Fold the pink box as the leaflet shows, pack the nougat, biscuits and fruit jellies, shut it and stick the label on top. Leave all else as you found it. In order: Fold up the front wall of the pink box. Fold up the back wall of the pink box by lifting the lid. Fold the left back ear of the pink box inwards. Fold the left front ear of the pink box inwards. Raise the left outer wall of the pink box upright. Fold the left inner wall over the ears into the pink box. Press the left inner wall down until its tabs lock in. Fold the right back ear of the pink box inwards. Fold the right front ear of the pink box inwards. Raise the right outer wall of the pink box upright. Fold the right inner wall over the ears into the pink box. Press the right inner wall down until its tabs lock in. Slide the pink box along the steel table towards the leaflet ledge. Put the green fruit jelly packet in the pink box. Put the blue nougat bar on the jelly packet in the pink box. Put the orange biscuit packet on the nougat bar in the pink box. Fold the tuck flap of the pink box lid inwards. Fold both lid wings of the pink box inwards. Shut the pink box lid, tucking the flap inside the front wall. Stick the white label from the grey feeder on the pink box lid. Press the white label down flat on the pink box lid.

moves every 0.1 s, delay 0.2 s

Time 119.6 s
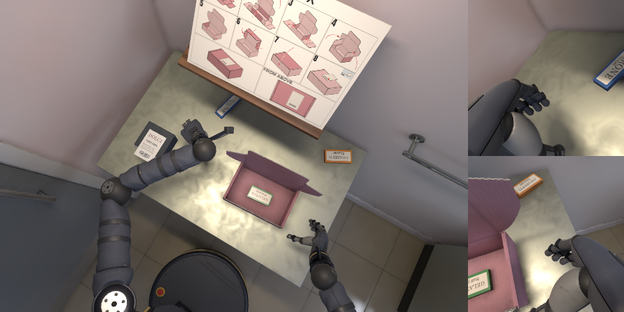C577 R559778246448577536582535544090t515494624i521599625m504599625r487600622l472599605e587707144 L468782339505600504559501419062t515492624i521415626m504414626r487414622l472413609e411745276

L502514542502487498500
L502511535502489498500
L502508526501492499500
L502505517501495500500
L502502508
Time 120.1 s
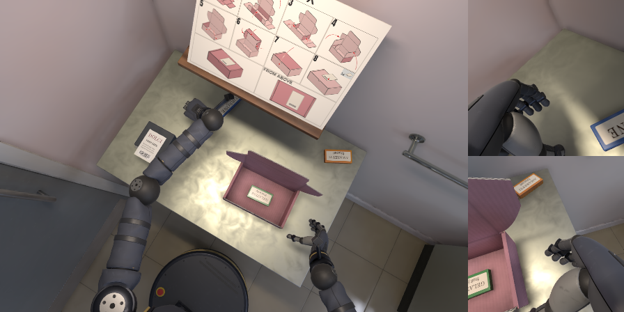C577 R559778246448577536582535544090t515494624i521599625m504599625r487600622l472599605e587707145 L468790360507600507576499435062t515492624i521415626m504414626r487414622l472413609e434742276

hold
hold
L500500500
B502500499
B512500493
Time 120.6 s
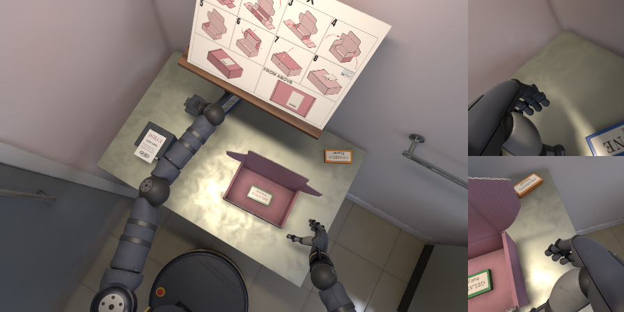C577 R558778246448577536582535544090t515494624i521599625m504599625r487600622l472599605e587707144 L469790362507599508577500436062t515492624i521415626m504414626r487414622l472413609e438740276

B527500483
B538499474
R505504503 L506504503 B539499473
R503502500 B529499480
L497497498 B513499490
